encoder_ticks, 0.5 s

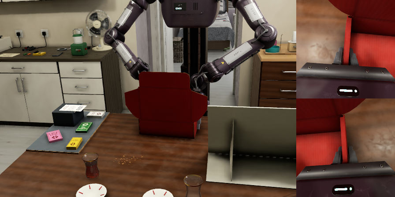R joints 24 37 -70 88 -9 -49 78, 474 -133 25, 52 3 -85, 5 -100 0, 16. L joints 38 34 -88 87 -14 -54 102, 462 104 25, 51 2 -86, 5 -100 1, 16. Torso joints 851. Base. Camera 1732 338 658, -88 -31 -35, -32 95 -5
2321,2470,1254,3048,1946,1496,2940,16,2475,2436,1045,3043,1889,1437,3213,16,851,0,0,2048

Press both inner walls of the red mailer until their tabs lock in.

2329,2498,1230,3097,1977,1477,2940,22,2487,2462,1022,3095,1928,1405,3196,22,850,0,0,2048
